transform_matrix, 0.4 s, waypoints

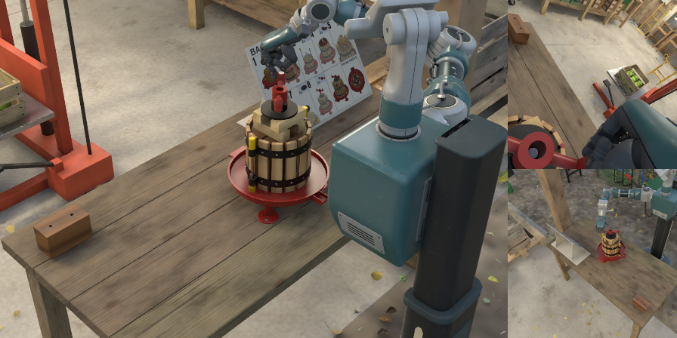R 564 -226 321, -1 0 -100, 88 47 0, 0, tips 21 44 80, 17 49 125, 6 43 74, -10 41 66, -22 39 60. Base. Camera -573 987 1258, 57 -57 -59, -71 -71 0
matrix: -0.473 0.881 -0.006 0.564 0.881 0.473 0.002 -0.226 0.004 -0.005 -1.000 0.321; gripper: 0.000; thumb: 0.021 0.044 0.080; index: 0.017 0.049 0.125; middle: 0.006 0.043 0.074; ring: -0.010 0.041 0.066; little: -0.022 0.039 0.060
base: 0.000 0.000 0.000

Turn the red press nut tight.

matrix: -0.464 0.886 -0.007 0.561 0.886 0.464 0.005 -0.228 0.008 -0.004 -1.000 0.321; thumb: 0.021 0.045 0.081; index: 0.017 0.048 0.125; middle: 0.006 0.044 0.075
